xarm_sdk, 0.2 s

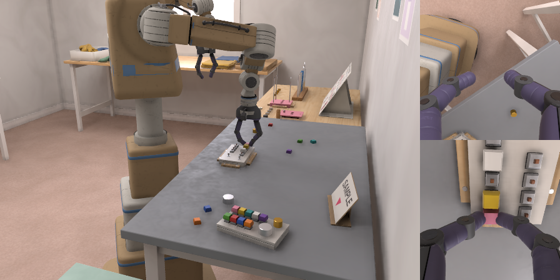R 350 -120 881, 1 0 -100, -81 58 -1, 9, tips 0 -12 145, 0 14 145. L 305 321 1062, 0 1 -100, 94 33 0, 32, tips 0 24 147, 0 -24 147. Base. Camera -131 -1377 1378, 24 91 -34, 97 -26 -1
right.set_servo_cartesian([350.1, -120.3, 881.1, -179.7, 0.3, -125.6])
right.set_gripper_position(63)
right.move_thumb(0.0, -12.4, 144.6)
right.move_index(0.0, 13.5, 145.3)
left.set_servo_cartesian([305.1, 321.1, 1062.0, 179.9, -0.3, 109.3])
left.set_gripper_position(213)
left.move_thumb(0.0, 24.2, 146.5)
left.move_index(0.0, -24.0, 147.0)
base.move(0.0, 0.0, 0.0)

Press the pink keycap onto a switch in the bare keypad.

right.set_servo_cartesian([349.5, -121.4, 876.0, -179.8, 0.1, -125.7])
right.set_gripper_position(0)
right.move_thumb(0.0, 8.6, 133.6)
right.move_index(0.0, -17.5, 128.3)
left.set_servo_cartesian([305.7, 321.0, 1061.8, 179.9, -0.3, 109.3])
left.set_gripper_position(215)
